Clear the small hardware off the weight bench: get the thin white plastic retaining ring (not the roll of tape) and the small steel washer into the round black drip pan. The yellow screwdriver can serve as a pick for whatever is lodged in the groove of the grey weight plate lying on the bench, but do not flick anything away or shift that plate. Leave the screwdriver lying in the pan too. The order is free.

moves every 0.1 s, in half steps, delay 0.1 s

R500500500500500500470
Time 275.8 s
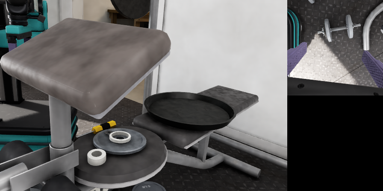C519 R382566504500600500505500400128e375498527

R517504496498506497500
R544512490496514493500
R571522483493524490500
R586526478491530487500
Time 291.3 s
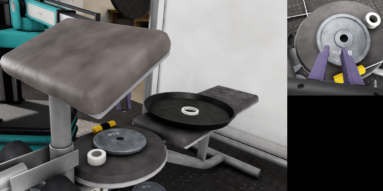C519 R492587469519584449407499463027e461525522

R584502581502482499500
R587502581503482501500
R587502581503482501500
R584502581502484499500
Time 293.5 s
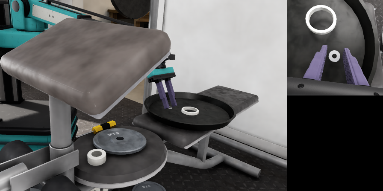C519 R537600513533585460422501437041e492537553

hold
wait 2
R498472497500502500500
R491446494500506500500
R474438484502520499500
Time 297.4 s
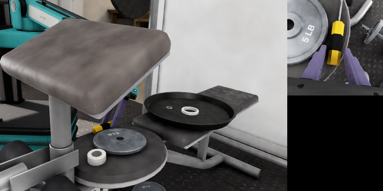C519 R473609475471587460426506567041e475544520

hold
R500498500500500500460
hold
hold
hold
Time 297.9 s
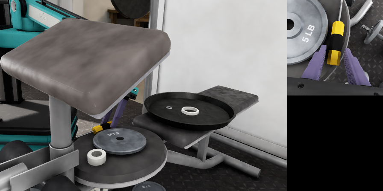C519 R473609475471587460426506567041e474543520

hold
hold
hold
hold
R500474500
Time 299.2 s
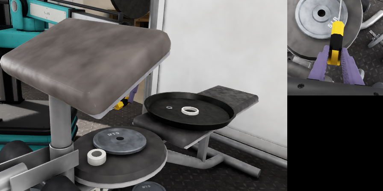C519 R493587489484586452408504539027e484524537

R595502566501460502500
R597502567501460502500
R597502567501462502500
R595500566500462500500
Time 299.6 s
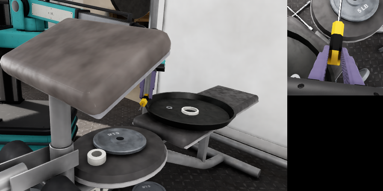C519 R513587503497586450401503512027e494525550

R597500567500462500500
R595500569500460500500
R595502569501460502500
R595502569501462502500
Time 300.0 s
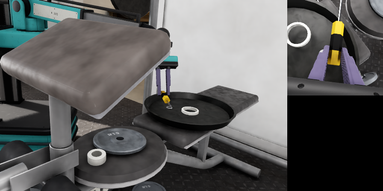C519 R533588517510586451401502483027e503525562

R595504569500462500500
R591510566500464500500
R583522562500470500500
R566534547500482500500
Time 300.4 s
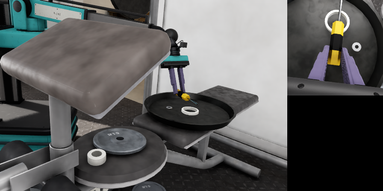C519 R552590531521587455409501459027e514527571

R545542535500492500500
R527536518
R512528511
R505518504
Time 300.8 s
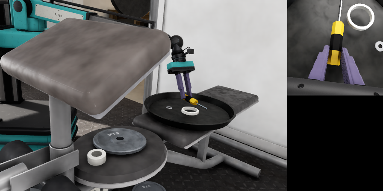C519 R559598536522587455410501456027e520534575

R504510502
R501504502
hold
hold
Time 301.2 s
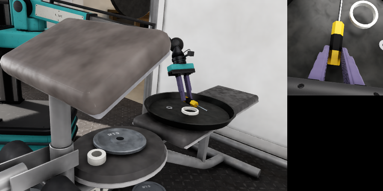C519 R559599536523587455410501456027e520535575

hold
R502502499500500500523
hold
hold
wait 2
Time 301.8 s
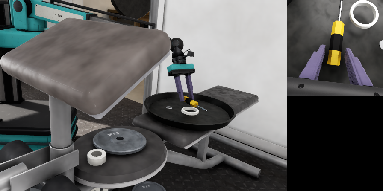C519 R559600536523587456410501456050e520535575

hold
R498484501
R498460501
R489434505
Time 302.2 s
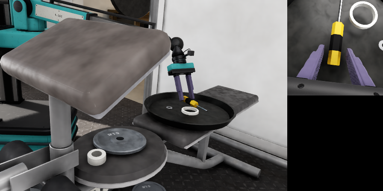C519 R559596536523587455410501456050e520532575

R472418512
R456416518
R449426520
R453442520
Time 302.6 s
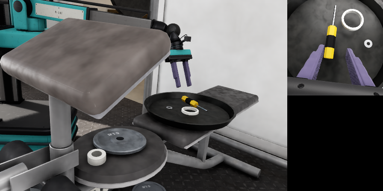C519 R552579539523587456410501456050e512517578

R461458517
R473474511
hold
R498498501
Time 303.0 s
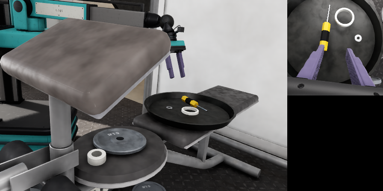C519 R546573542523587455410501456050e506512581

hold
hold
hold
hold
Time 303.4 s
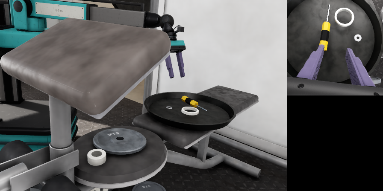C519 R546573542523587455410501456050e506512581

hold
hold
hold
hold
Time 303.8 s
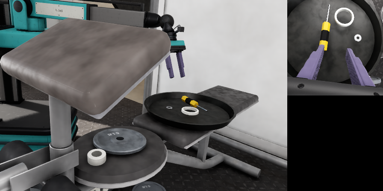C519 R546573542523587455410501456050e506512581

done
